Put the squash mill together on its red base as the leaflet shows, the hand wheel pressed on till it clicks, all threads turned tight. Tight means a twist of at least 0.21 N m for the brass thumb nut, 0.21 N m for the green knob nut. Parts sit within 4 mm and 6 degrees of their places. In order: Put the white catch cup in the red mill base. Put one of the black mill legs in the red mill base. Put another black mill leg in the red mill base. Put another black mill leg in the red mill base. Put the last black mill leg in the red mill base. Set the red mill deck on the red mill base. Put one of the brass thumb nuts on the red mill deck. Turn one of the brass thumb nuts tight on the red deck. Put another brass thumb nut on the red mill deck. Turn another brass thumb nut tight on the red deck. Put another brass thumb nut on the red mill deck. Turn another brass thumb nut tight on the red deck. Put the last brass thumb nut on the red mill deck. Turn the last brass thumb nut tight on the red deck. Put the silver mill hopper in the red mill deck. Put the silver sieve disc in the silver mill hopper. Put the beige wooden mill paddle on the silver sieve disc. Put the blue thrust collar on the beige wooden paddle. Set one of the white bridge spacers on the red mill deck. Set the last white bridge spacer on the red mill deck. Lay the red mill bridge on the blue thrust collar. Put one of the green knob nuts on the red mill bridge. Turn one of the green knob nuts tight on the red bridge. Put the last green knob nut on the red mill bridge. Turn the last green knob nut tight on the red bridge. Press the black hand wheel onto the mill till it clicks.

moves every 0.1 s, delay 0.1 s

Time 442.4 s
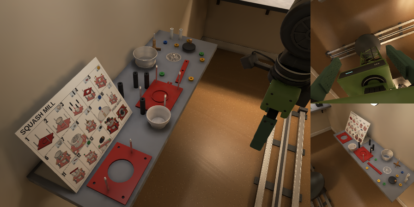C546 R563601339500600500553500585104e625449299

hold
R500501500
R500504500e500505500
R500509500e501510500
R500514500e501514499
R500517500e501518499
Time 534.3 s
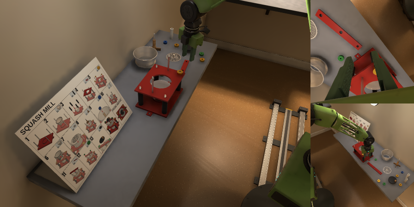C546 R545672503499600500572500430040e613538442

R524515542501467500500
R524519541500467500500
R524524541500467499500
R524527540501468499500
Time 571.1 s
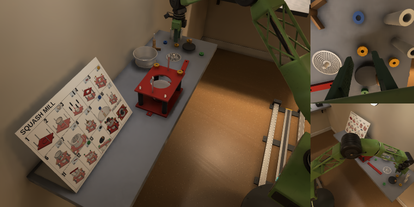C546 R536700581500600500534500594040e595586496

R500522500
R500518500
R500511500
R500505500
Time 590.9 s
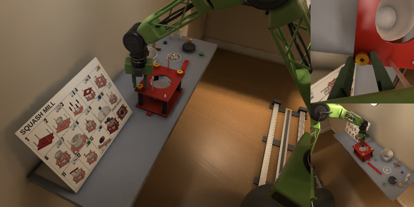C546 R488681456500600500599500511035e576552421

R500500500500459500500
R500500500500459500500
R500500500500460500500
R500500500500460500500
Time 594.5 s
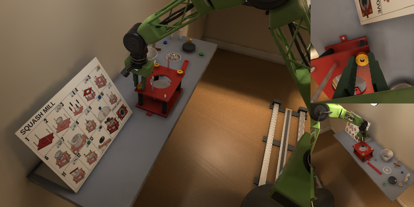C546 R487681456500600500417499556025e576552421

R501500501500541500500
R501500500500540500500
R501500500500540500500
R501500501500541500500
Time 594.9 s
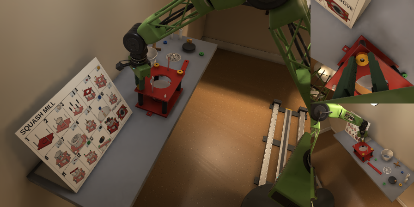C546 R487681456500600501465499593025e576552421

R501500501500541500500
R501500500500541500500
R501500500500541500500
R501500500500541500500
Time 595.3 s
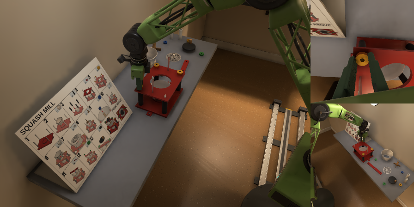C546 R487681456500600501526499597025e576552421

R501500500500541500500
R501500500500540500500
R501500500500540500500
R501500500500541500500
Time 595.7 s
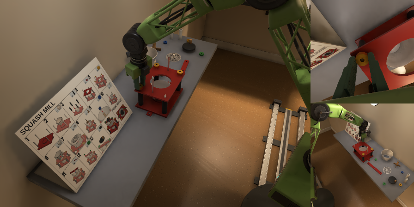C546 R487681456501600500576499564025e576552421

R501500500500541500500
R501500500500541500500
R501500500500541500500
R501500500500540500500
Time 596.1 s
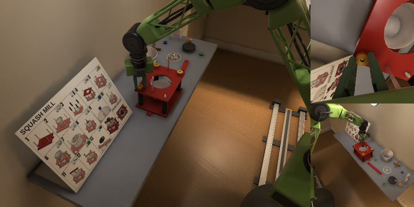C546 R488681456501600500600499508025e576552421

R500500500500540500500
R500500500500541500500
R500500500500541501500
R500500500500540501500
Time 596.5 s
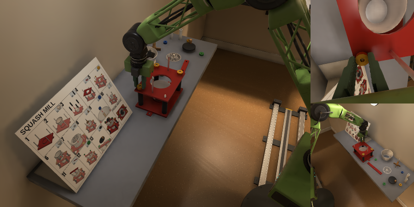C546 R488681456500600500586499449025e576552421

R500500500500540500500
R500500500500540500500
R500500500500541500500
R500500500500541500500
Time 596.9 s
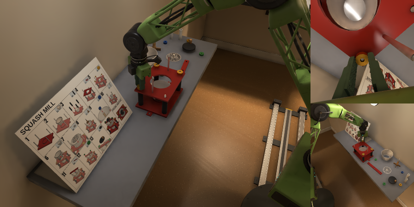C546 R488681456500600499540499409025e576552421

R500500500500540500500
R500500500500539500500
R500500500500527500500
hold
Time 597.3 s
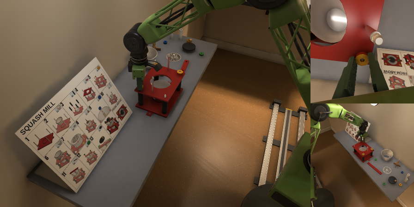C546 R488681456500600499488499401025e576552421

hold
hold
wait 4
R500501500500500500510
R500501500500496500500
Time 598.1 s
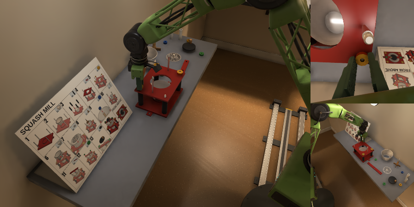C546 R488681456500600500487499401029e576552421

R500500500500482500500
R500499500500468500500
R500500500500461500500
R500500500500459500500
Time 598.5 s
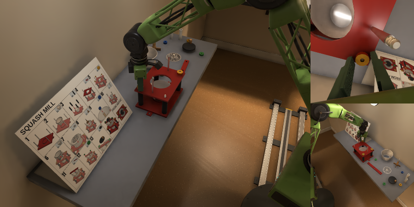C546 R488681456500600499528500404035e576552421

R500500500500459500500
R500500500500459500500
R500500500500459500500
R500500500500459500500
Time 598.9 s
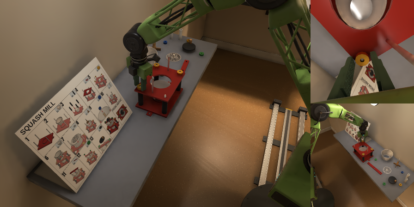C546 R488681456500600500579500439035e576552421

R500500500500459500500
R500500500500459500500
R500500500500459500500
R500500500500459500500
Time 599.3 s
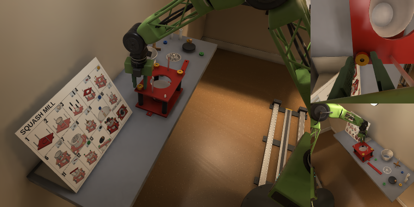C546 R488681456500600500600500497035e576552421

R500500500500459500500
R500500500500459500500
R500500500500459500500
R500500500500459500500
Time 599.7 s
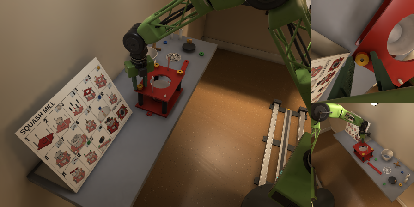C546 R488681456500600500583500556035e576552421

R500500500500459500500
R500500500500459500500
R500500500500458500500
R500500500500461500500
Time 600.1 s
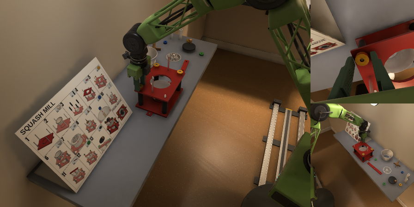C546 R488681456500600500533500594035e576552421

R500500500500477500500
R500500500500494500465
hold
R500500500500504500500
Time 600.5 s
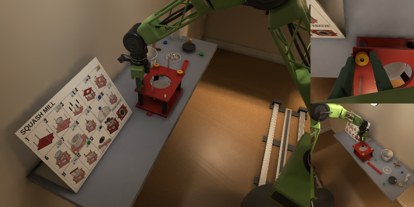C546 R488681456500600500514500599026e576552421

R500500500500516500500
R500500500500529500500
R500500500500535500500
R500500501500537500500
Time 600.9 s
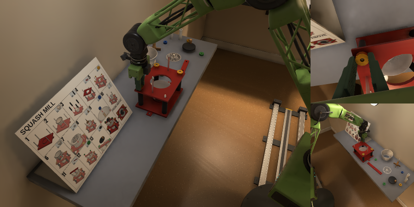C546 R488681456500600500549500587025e576552421

R500500501500538500500
R500500500500538500500
R500500500500538500500
R500500501500538500500
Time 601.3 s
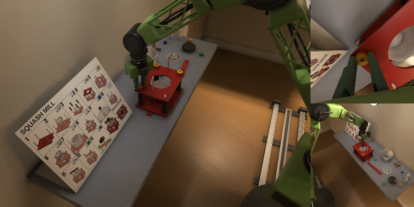C546 R488681456500600500589500546025e576552421

R500500501500538500500
R500500501500538500500
R500500500500538500500
R500500501500538500500
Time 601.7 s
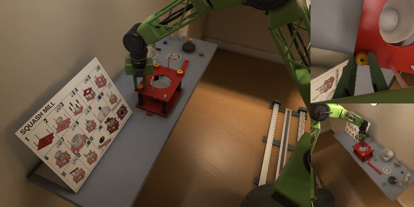C546 R487681456500600500599500490025e576552421

R500500501500538500500
R500500501500538500500
R500500501500538500500
R500500501500536500500
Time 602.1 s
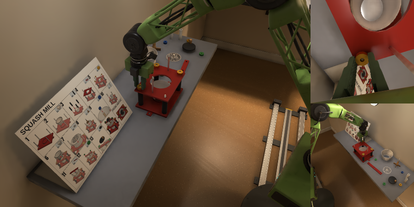C546 R487681456500600500579500438025e576552421

R500500500500523500500
R500500500
R500500500500503500500
hold
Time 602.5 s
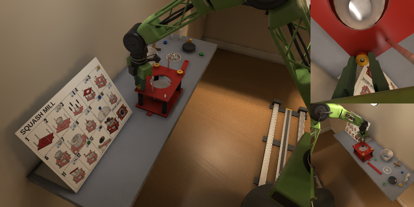C546 R488681456500600500566500424026e576552421

R500500500500502500514
hold
hold
hold
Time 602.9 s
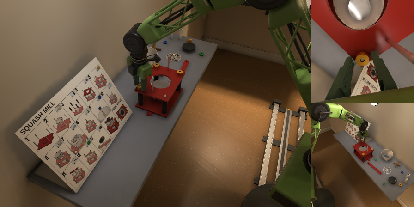C546 R488681456500600500564500424040e576552421

R500499500
R500490501500499500500
R502480504500497500500
R509474516500490500500
R514474529500482500500
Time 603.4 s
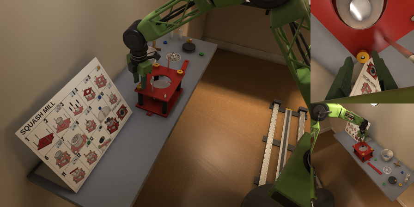C546 R488675457500600500567500426040e580549422

R519477540500476500500
R521479544500472500500
R523482546500471500500
R523485547500470500500
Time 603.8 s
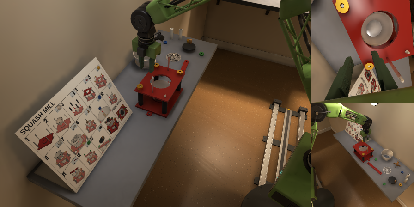C546 R497665475500600499590500456040e588546429

R523488548500470500500
R524491549501470499500
R524493549501469499500
R523494549500469500500
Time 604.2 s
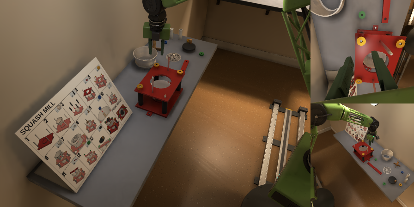C546 R508660496500600500600500501040e594546439

R524497549500469500500
R524498549500469500500
R524499549501468500500
R524500550501468500500
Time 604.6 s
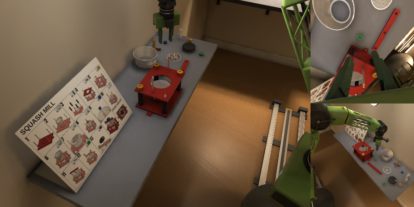C546 R518659518500600499589500547040e598549450

R524502549500469500500
R523505549500469500500
R523508549501469500500
R524510548501470500500
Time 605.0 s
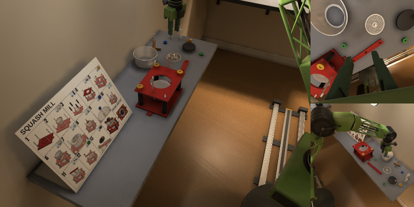C546 R529660539500600500557500582040e602554463

R523516547500470500500
R522519546500471500500
R522522545501472500500
R521525543501472500500
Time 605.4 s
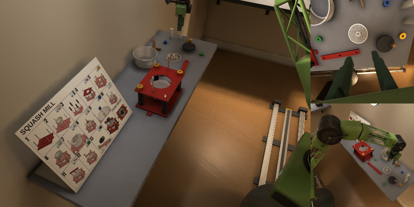C546 R539667560500600500516500599040e604562477

R520529542501473500500
R519532540501475500500
R519534538500476500500
R518536536500477500500
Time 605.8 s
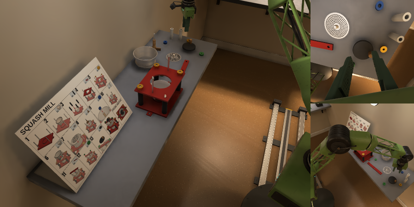C546 R548680578500600500476500597040e606573491

R516536534501479500500
R514533529501481500500
R510524522501486500500
R507516514500492500500
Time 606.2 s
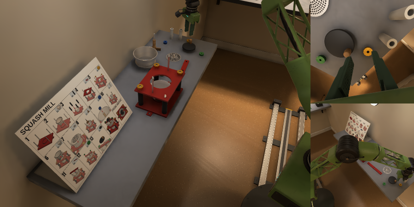C546 R554695592500600500448500585040e607583502

R503506506500496500500
hold
hold
hold
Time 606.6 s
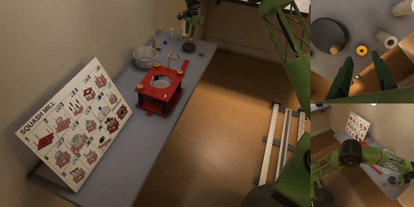C546 R556698594500600500443500582040e607585503

R500507499
R500515499
R500521500500501500500
R500523500
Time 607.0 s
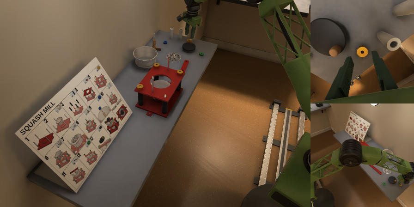C546 R556702594500600500443500582040e606587505

R500518499
R500512500
R500505500
R500502500
